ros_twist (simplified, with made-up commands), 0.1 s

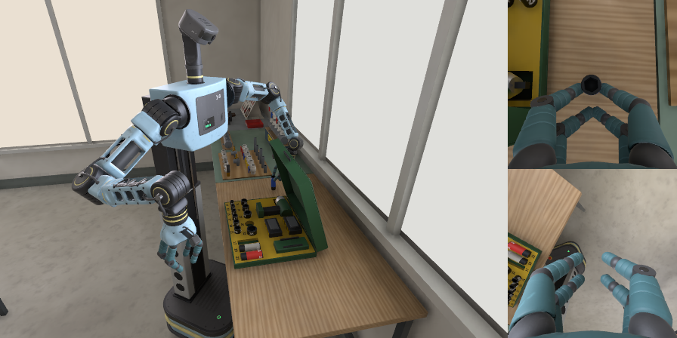R 302 -476 266, 0 0 -100, -34 -94 0, 24, tips 18 -20 131, 19 21 131, -19 20 131, -19 -20 131. L 261 378 77, -36 -25 -90, -57 82 0, 18, tips 19 16 131, 19 -19 131, -19 -4 127, -19 6 127. Base. Camera 708 -894 812, -38 81 -45, 91 42 -1

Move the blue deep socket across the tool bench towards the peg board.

right_twist: {linear: {x: 0.000, y: 0.000, z: 0.000}, angular: {x: 0.00, y: 0.00, z: 0.00}}
right_gripper: {position: 0.024}
right_thumb: {thumb_x: 0.000, thumb_y: 0.000, thumb_z: 0.000}
right_index: {index_x: 0.000, index_y: 0.000, index_z: 0.000}
right_middle: {middle_x: 0.000, middle_y: 0.000, middle_z: 0.000}
right_ring: {ring_x: 0.000, ring_y: 0.000, ring_z: 0.000}
left_twist: {linear: {x: 0.002, y: 0.000, z: -0.021}, angular: {x: 0.00, y: 0.00, z: 0.00}}
left_gripper: {position: 0.003}
left_thumb: {thumb_x: 0.000, thumb_y: 0.000, thumb_z: 0.000}
left_index: {index_x: 0.000, index_y: 0.000, index_z: 0.000}
left_middle: {middle_x: 0.000, middle_y: 0.000, middle_z: 0.000}
left_ring: {ring_x: 0.000, ring_y: 0.000, ring_z: 0.000}
cmd_vel: {linear: {x: 0.000, y: 0.000}, angular: {z: 0.00}}
